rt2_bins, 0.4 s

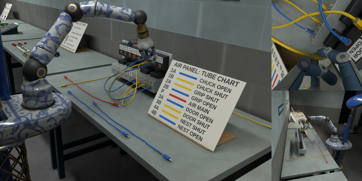R 632 -135 220, 28 -1 -96, 96 0 28, 19, tips 0 29 102, 11 2 144, -12 1 144. Base. Camera -276 -1269 609, 55 76 -36, 81 -58 2

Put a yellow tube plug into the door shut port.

0 148 130 110 128 128 128 226 128 128 128 128 128 128 128 128 128 128 128 128
